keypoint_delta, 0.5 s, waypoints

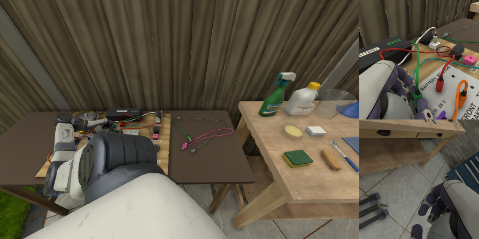R 538 357 -304, 0 100 0, 85 1 52, 6, tips 18 32 106, 18 62 108, 7 44 74, -10 40 66, -22 39 59. L -366 587 501, 59 78 -20, -45 11 -88, 0, tips 24 -39 105, 18 -59 108, 6 -45 62, -10 -43 56, -22 -41 51. Base. Head 58 43. Camera 1448, 0 69 73, 100 0 0

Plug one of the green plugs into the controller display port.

R499499501496500497503500502t500500500i500500500m500500500r500500500l500500500 L503499506489502482497501488t498475479i507530478m500500500r500501500l501501501 B500500500 E499500
